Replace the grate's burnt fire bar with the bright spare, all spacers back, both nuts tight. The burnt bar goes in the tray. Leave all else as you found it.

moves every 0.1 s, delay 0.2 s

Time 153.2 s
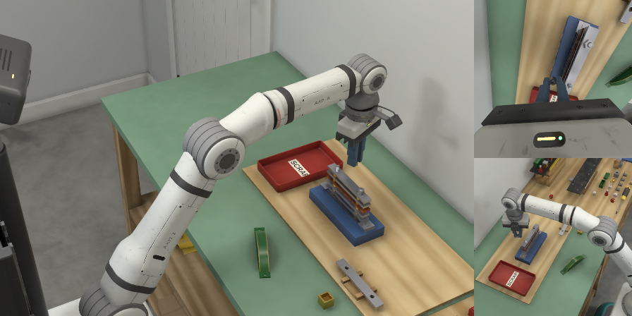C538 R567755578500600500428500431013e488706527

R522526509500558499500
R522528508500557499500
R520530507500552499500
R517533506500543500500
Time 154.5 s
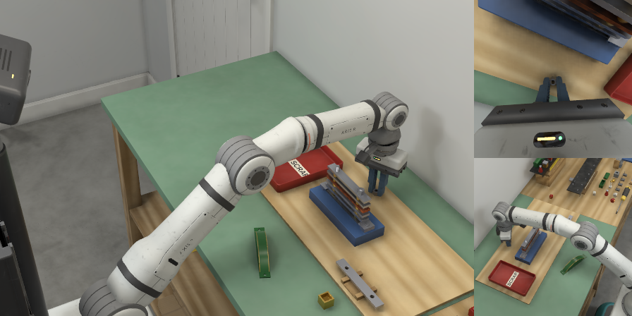C538 R582782584500600500418500557013e503723535

hold
hold
hold
hold
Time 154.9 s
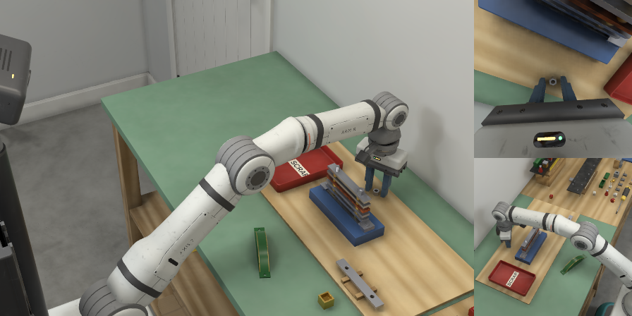C538 R582782584500600500418500557030e503723535

hold
R500493499
R499486499500502500500
R497477495500511500500
R495471491500523500500
R492467484500538500500
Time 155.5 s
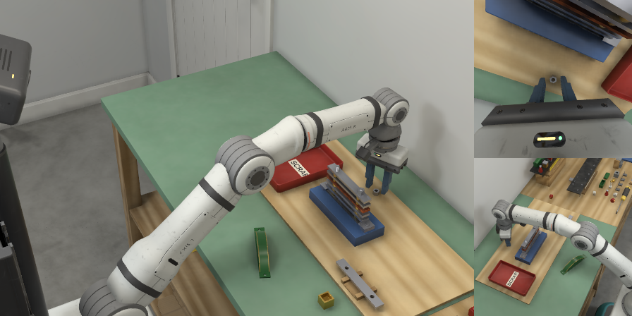C538 R582778584500600500419500559030e503723534

R490467481500548500500
R488470479500553500500
R488473478500555500500
R488475477500556500500
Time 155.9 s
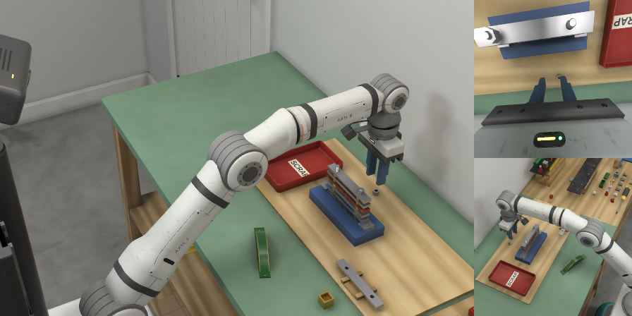C538 R578765577500600500464500593030e500717530

R488476477500556500500
R488477478500555500500
R489478478500555500500
R489479478500555500500
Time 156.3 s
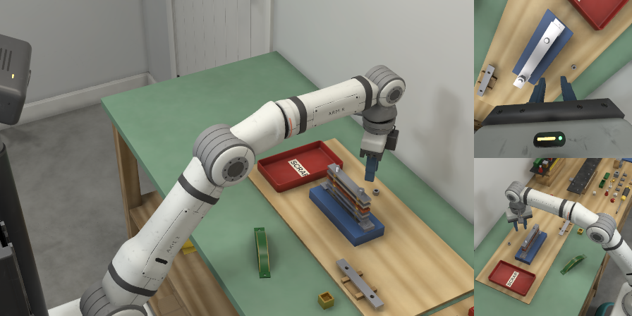C538 R573755568500600500542500591030e493708524

R488481479499555500500
R489487480499551500500
R491494482500545500500
R494503488500530500500
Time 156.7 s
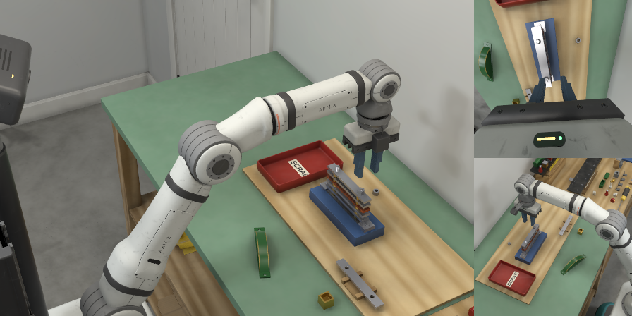C538 R569747559500600500594500534030e487702518

R496508494500515500500
R499508499500505500500
hold
hold
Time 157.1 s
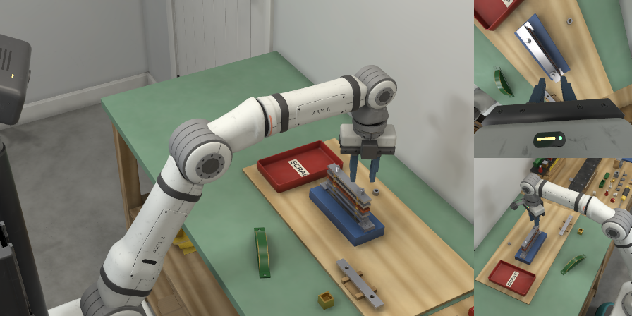C538 R566748554500600500600500497030e483699515

hold
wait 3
R500503499500500500494
R500508499
R500514500
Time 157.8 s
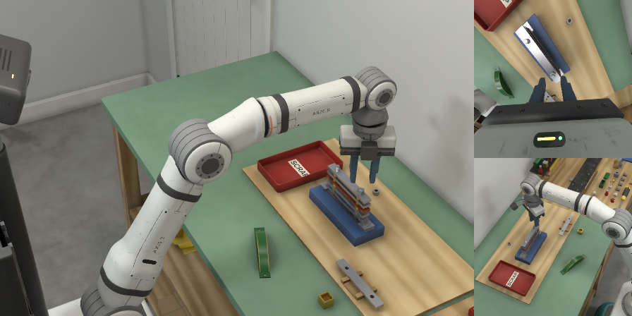C538 R567748555500600500600500497030e482699515

R500516500
R499515500
R499511500
hold
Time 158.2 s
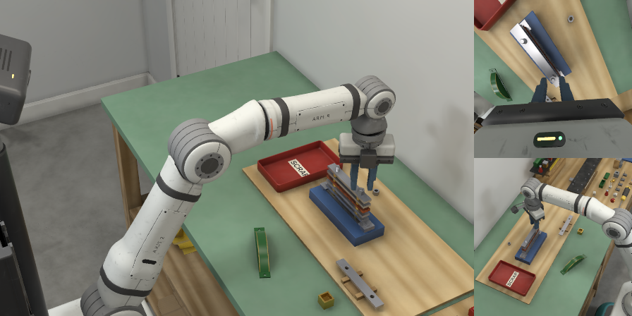C538 R567754554500600500600500497024e482699515

R500502500
hold
R500500500500500500476
hold
hold
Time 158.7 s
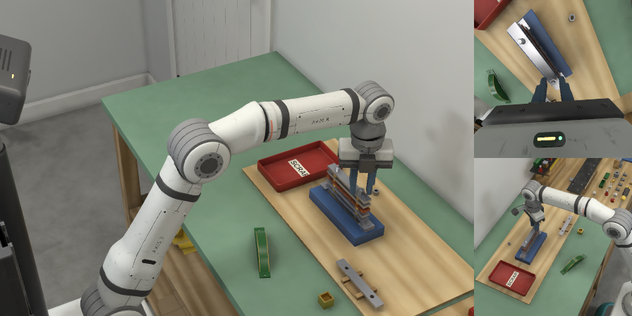C538 R566756554500600500600500497024e482698515

hold
hold
hold
hold
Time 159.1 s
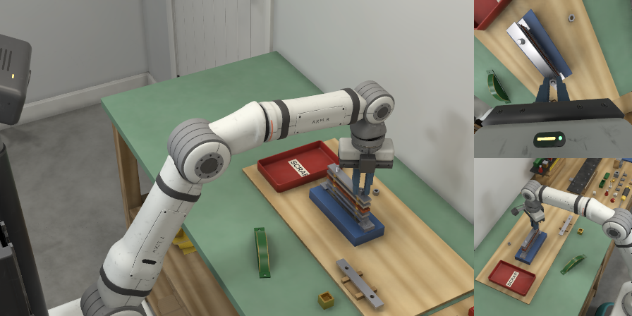C538 R567756554500600500600500497013e482698515

hold
R499499500500477501500
R499499500500454501500
R499499500500443500500
R499499500500443500500
R499499500500443501500
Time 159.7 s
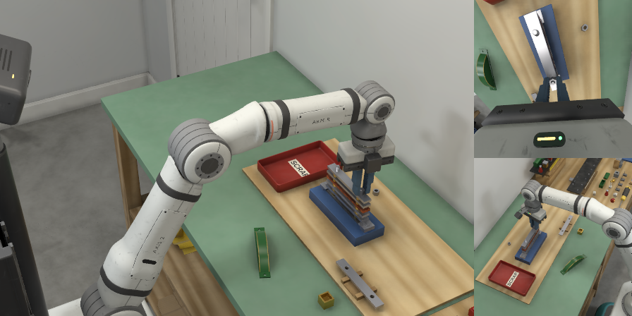C538 R567756554500600500593500537013e482699515

R499499500500443501500
R499499500500442500500
R499499500500442500500
R498499499500442500500
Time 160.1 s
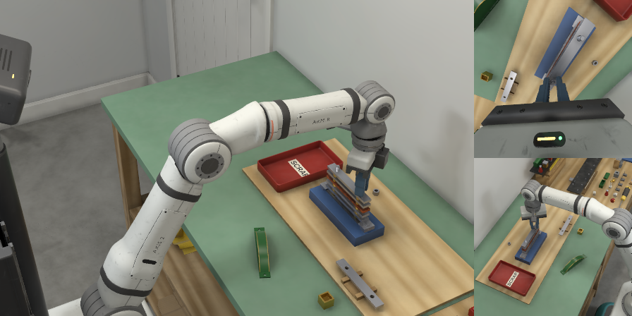C538 R567756555500600500536500593013e482699515

R498499499500443501500
R498499499500443501500
R498499499500443501500
R498499499500442500500
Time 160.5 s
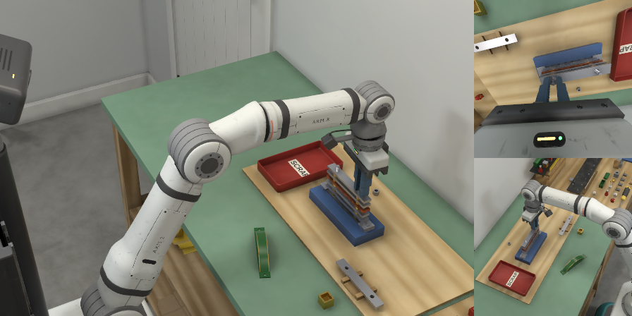C538 R567756555500600500455500589013e482698515

R499499499500442500500
R499499499500442500500
R499499498499443500500
R499499498499443500500
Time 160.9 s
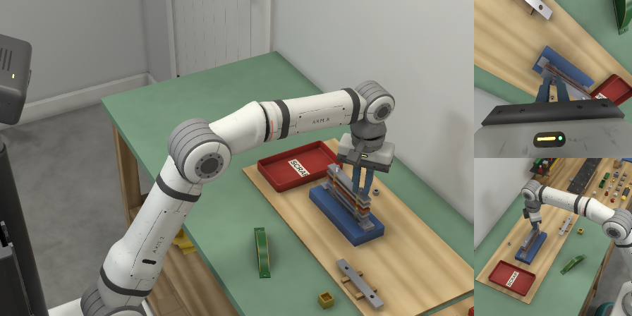C538 R567756555500600501404500527013e482698515

R499499498500443500500
R499499498500442500500
R499499498499442500500
R499499498499443500500
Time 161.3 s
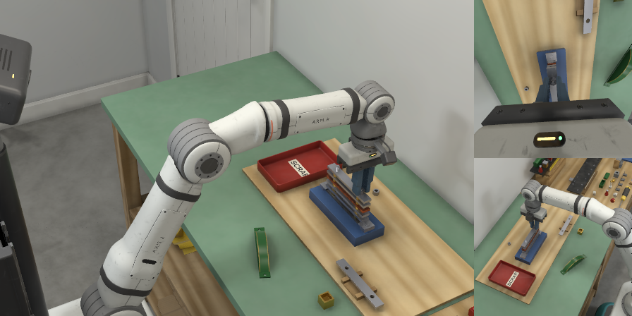C538 R567756555500600501415500447013e482698515

R500499499500443500500
R500499499500443500500
R500499499500446500500
R500499499500465500500
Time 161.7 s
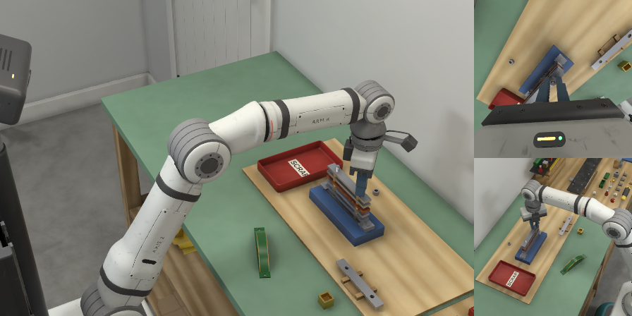C538 R566756555500600500481500402013e482698515

hold
hold
hold
R500499499500500500510
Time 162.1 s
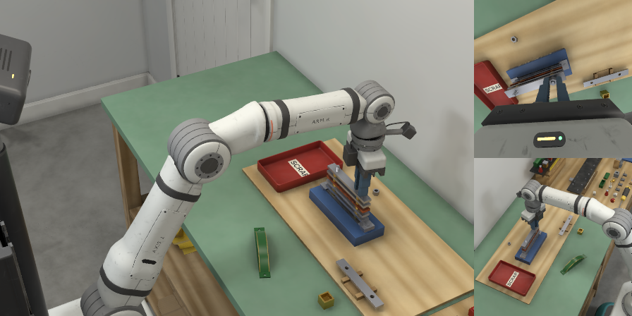C538 R566756555500600500522500402013e482698515

R500499499500500500508
hold
hold
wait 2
R500500500500513500500
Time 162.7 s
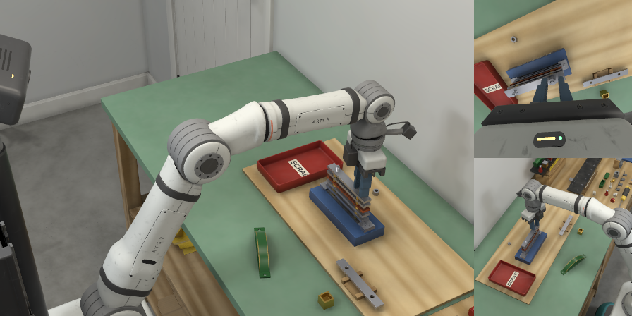C538 R567756554500600500522500402021e482698515

R500499500500536500500
R500499500500553500500
R500499500500560500500
R500500500500561500500
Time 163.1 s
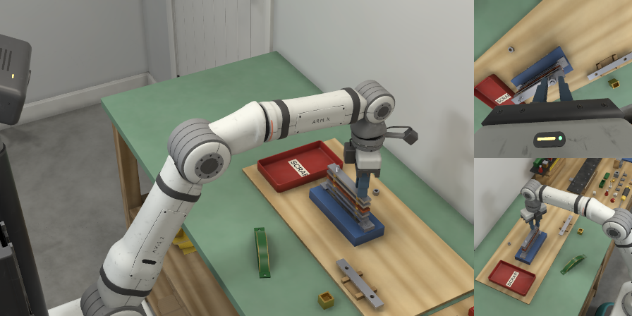C538 R567756554500600500489500401021e482698515

R500500500500560500500
R499500500500560500500
R499500500500561500500
R500500500500561500500
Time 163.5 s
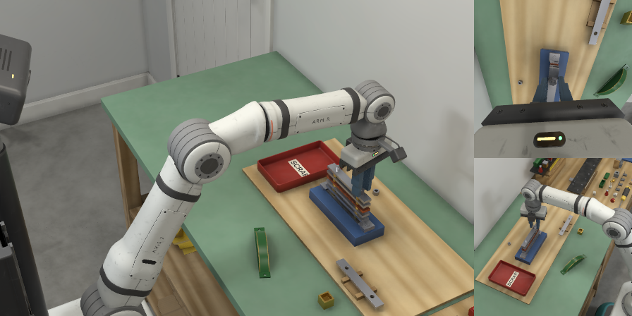C538 R567756554500600500412500453021e482698515

R500500500500560500500
R500500500500560501500
R500499500500561501500
R500500500500561500500
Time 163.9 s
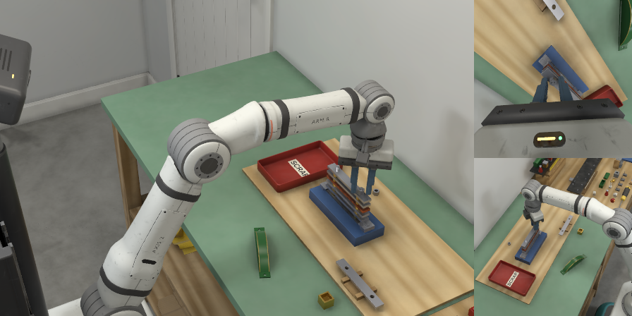C538 R566756554500600500404500527021e482698515

R500499500499561500500
R499499500500560500500
R500500500500560500500
R500500500500561500500
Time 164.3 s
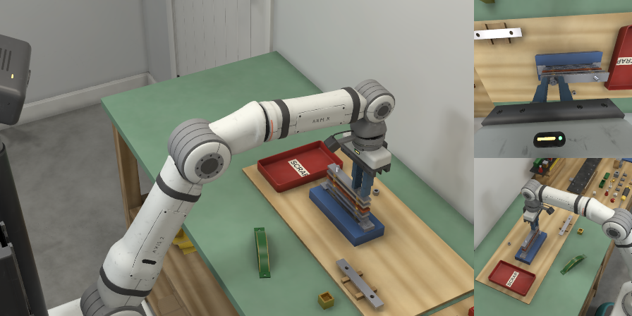C538 R566756554500600500460500591021e482699515

R500500500500561500500
R500500500500560500500
R500499499500560500500
R500500500500561500500
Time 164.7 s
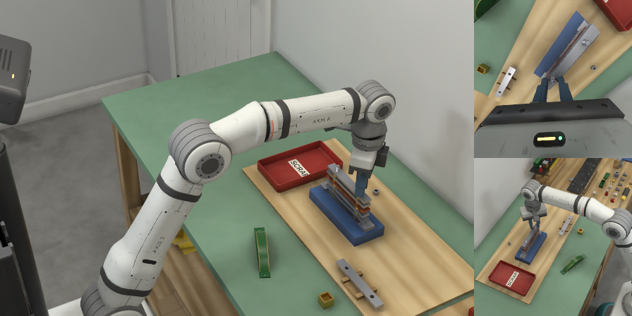C538 R567756554500600500544500590021e482699515

R500500500499561500500
R500500500499560500500
R500500500500560499500
R500500500500548499479
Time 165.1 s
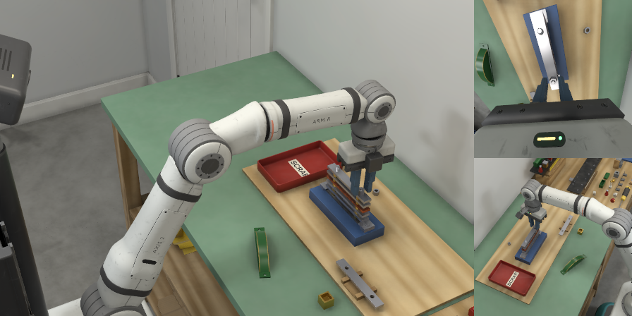C538 R566756554499600500599501514021e483699515

R499500500500525500500
hold
hold
hold
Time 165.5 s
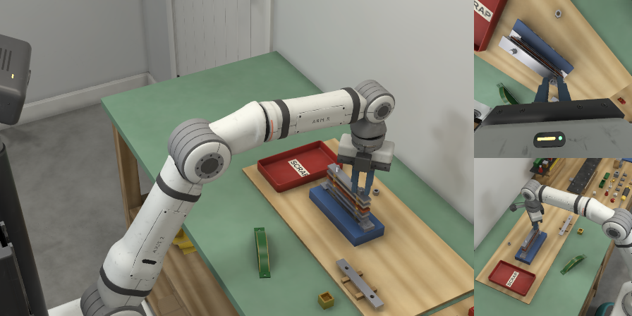C538 R567756554500600500595500470014e482699515

hold
R500500500500487500500
R500500500500464500500
R500500500500446500500
R500500500500440500500
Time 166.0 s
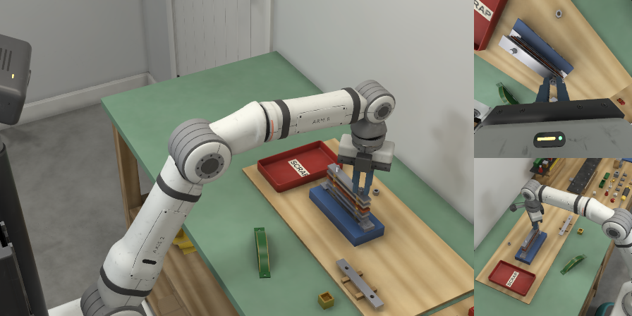C538 R567756554500600500599500483013e482699515

R499500500500439500500
R499500500500439500500
R499500500500440501500
R499500500500440501500
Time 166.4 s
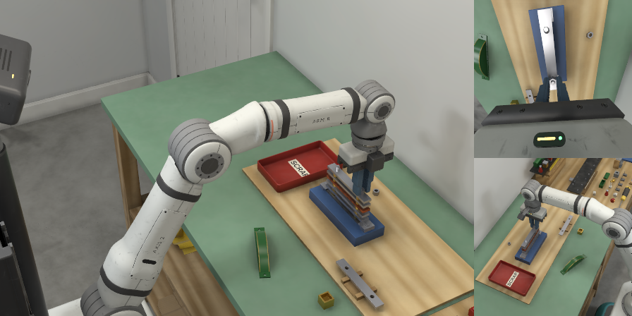C538 R567756554500600500584500555013e482699515

R499500499500439501500
R499500499500439501500
R499500499500440501500
R499500499500440500500
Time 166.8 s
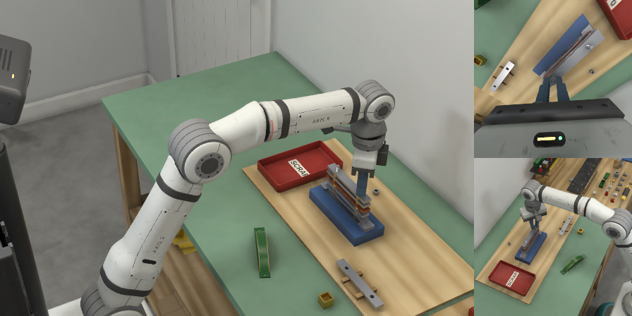C538 R567756555500600500501500600013e482699515

R499500499500439500500
R499499499500439501500
R499499499499440501500
R499499499500440500500
